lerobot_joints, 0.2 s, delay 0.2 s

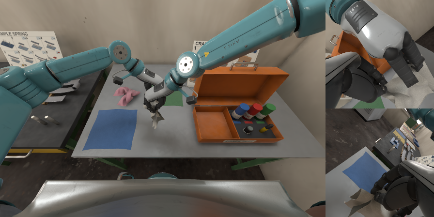R joints 127 12 -135 108 -23 15 126, 389 33 1027, 0 3 -100, 0 100 3, 0, tips 12 49 121, 24 54 125, 3 59 125. L joints 84 31 -81 93 104 -62 -33, 455 34 1027, -7 -4 -100, -1 100 -4, 0, tips 15 -46 122, 21 -55 125, 4 -54 125. Torso joints 353. Base. Head 0 54. Camera 126 4 1399, 58 0 -81, 0 -100 0
{"right_j1.pos": 126.8, "right_j2.pos": 12.1, "right_j3.pos": -134.6, "right_j4.pos": 108.2, "right_j5.pos": -22.6, "right_j6.pos": 15.0, "right_j7.pos": 126.3, "right_grip.pos": 0, "right_thumb_x.pos": 12.3, "right_thumb_y.pos": 49.4, "right_thumb_z.pos": 120.7, "right_index_x.pos": 23.9, "right_index_y.pos": 54.0, "right_index_z.pos": 124.6, "right_middle_x.pos": 3.0, "right_middle_y.pos": 58.8, "right_middle_z.pos": 125.4, "left_j1.pos": 84.3, "left_j2.pos": 31.0, "left_j3.pos": -81.2, "left_j4.pos": 92.8, "left_j5.pos": 104.3, "left_j6.pos": -61.6, "left_j7.pos": -33.0, "left_grip.pos": 0, "left_thumb_x.pos": 14.7, "left_thumb_y.pos": -45.6, "left_thumb_z.pos": 122.2, "left_index_x.pos": 21.3, "left_index_y.pos": -55.2, "left_index_z.pos": 125.1, "left_middle_x.pos": 4.5, "left_middle_y.pos": -54.5, "left_middle_z.pos": 124.7, "t1.pos": 352.8, "forward.pos": 0.0, "left.pos": 0.0, "turn_left.pos": 0.0, "pan.pos": 0.1, "tilt.pos": 54.3}

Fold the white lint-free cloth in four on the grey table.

{"right_j1.pos": 126.8, "right_j2.pos": 12.0, "right_j3.pos": -134.6, "right_j4.pos": 108.3, "right_j5.pos": -22.6, "right_j6.pos": 14.9, "right_j7.pos": 126.2, "right_grip.pos": 0, "right_thumb_x.pos": 19.1, "right_thumb_y.pos": 70.1, "right_thumb_z.pos": 109.6, "right_index_x.pos": 19.3, "right_index_y.pos": 37.0, "right_index_z.pos": 116.4, "right_middle_x.pos": 4.7, "right_middle_y.pos": 48.0, "right_middle_z.pos": 120.4, "left_j1.pos": 84.3, "left_j2.pos": 31.1, "left_j3.pos": -81.2, "left_j4.pos": 92.8, "left_j5.pos": 104.3, "left_j6.pos": -61.6, "left_j7.pos": -33.1, "left_grip.pos": 0, "left_thumb_x.pos": 18.7, "left_thumb_y.pos": -70.4, "left_thumb_z.pos": 109.1, "left_index_x.pos": 19.6, "left_index_y.pos": -35.3, "left_index_z.pos": 115.7, "left_middle_x.pos": 5.0, "left_middle_y.pos": -45.7, "left_middle_z.pos": 120.0, "t1.pos": 352.8, "forward.pos": -0.8, "left.pos": -1.2, "turn_left.pos": 0.0, "pan.pos": 0.1, "tilt.pos": 54.3}
